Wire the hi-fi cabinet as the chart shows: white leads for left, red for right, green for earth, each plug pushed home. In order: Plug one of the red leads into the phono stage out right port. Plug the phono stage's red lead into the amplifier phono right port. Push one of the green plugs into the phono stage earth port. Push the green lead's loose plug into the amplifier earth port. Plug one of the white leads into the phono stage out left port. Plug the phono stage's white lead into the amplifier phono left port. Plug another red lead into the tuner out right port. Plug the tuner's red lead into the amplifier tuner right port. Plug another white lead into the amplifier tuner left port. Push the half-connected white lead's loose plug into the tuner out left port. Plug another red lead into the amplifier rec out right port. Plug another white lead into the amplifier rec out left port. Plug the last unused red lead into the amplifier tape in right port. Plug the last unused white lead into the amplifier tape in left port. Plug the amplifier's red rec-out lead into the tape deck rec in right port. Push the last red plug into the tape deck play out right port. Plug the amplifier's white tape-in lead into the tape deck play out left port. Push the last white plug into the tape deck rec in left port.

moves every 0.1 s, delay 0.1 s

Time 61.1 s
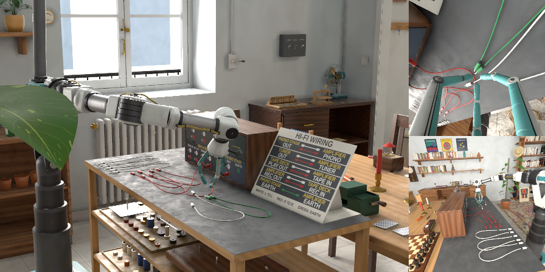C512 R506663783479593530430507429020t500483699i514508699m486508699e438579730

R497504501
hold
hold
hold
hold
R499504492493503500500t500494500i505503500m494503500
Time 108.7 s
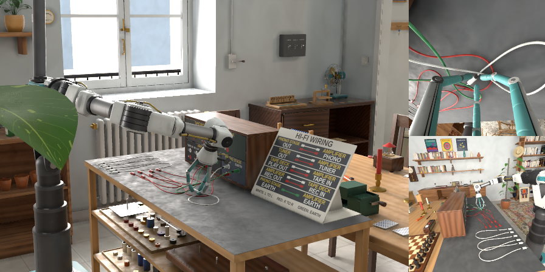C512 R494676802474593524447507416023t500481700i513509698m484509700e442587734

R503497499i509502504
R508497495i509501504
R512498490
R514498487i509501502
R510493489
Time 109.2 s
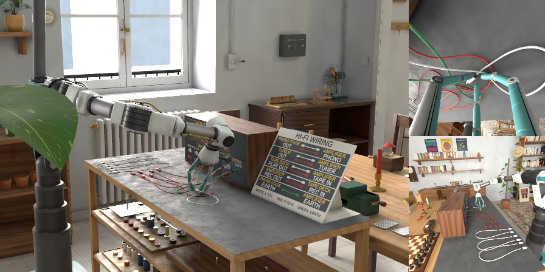C512 R496675802473593524447507416025t500481700i516509701m484509700e442587735

R505488493
R496486501
R489488508i502503500
R485493513i497501499
R485497514i494499498
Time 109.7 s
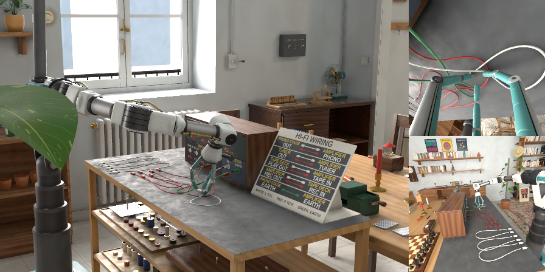C512 R497672800473593525447507416030t500481700i523511702m484509700e442587735

R489499510i494498498
hold
hold
hold
hold
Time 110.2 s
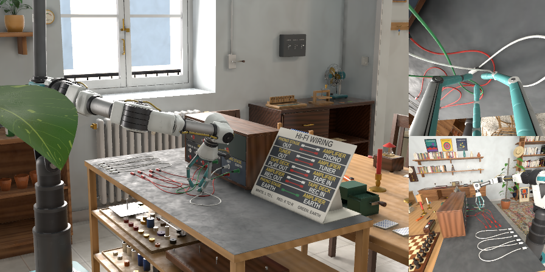C512 R494672803473593525447507416025t500481700i517509699m484509700e441586734

hold
hold
hold
hold
R498500507498505497500
R498501512495510496500
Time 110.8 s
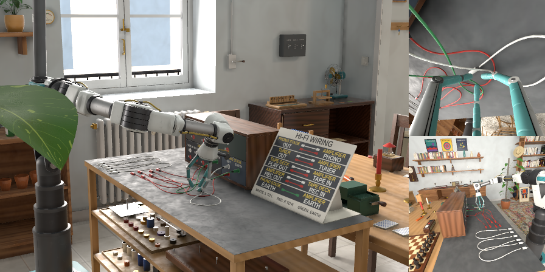C512 R494672803473593525447507416025t500481700i517509699m484509700e441586734

R498504514494513494500
R499507512495513495500
R502509506496509496500
R504509500
R507506495499502499500
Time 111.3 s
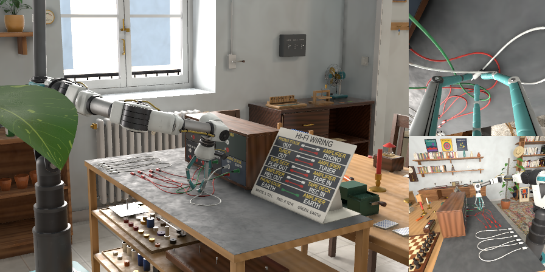C512 R495675807482596522435505424025t500481700i517509699m484509700e441586734

R508504492
R506501493
Ri502501501
hold
Ri505502502
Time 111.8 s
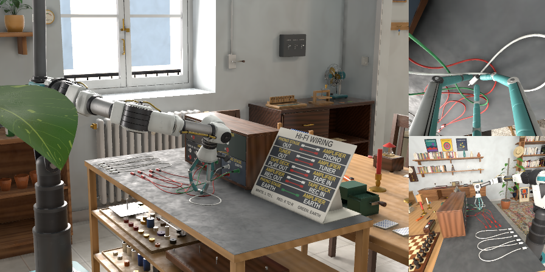C512 R498676805483596522434505425023t500481700i513508698m484509700e442587734

hold
Ri506502502
Rt500503500i501500502m502499500
Rt500506500i498498501m504498500
Ri497498501m504498500
Rt500506500i497497500m504498500
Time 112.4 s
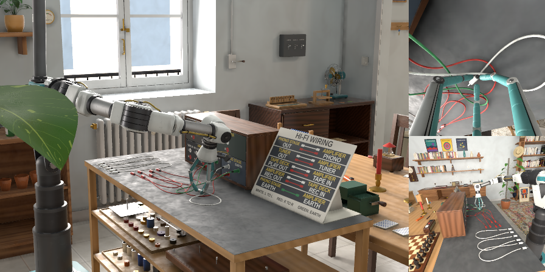C512 R498676805483596521434505425018t500484700i512508699m486508699e442587734

Rt500501500m504498500
Rt500513495i485491494m515491494
Rt500526489i470482485m529483485
Rt500531486i466479480m533479480
R498498500t500524490i475482486m524483486
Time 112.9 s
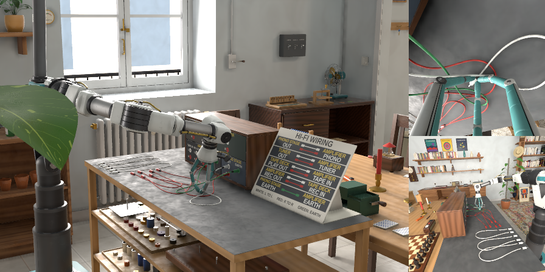C512 R498676805483596521434505425005t500489699i504506698m495506698e442587734

R498493500t500519493i481485490m519485490
R498486501500501500500t500513496i488488494m512489494
R498474502500504500500t500507498i495492497m505493497
R497462506500508500500t500505499i497494498m503495498
R495448517501520500500t500495502i505502502m497502502
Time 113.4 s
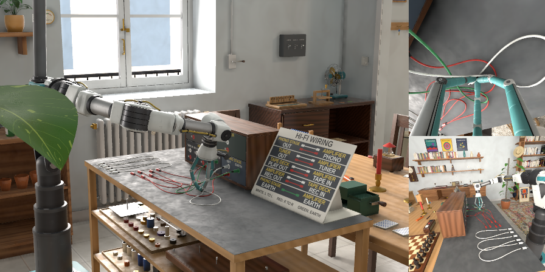C512 R498673805483596522434505425000t500495697i504503697m495503697e441586734

R492438530502533501500t500496502m497502502
R490444537502537501500
R492463529502527501500
R495482516501515501500
hold
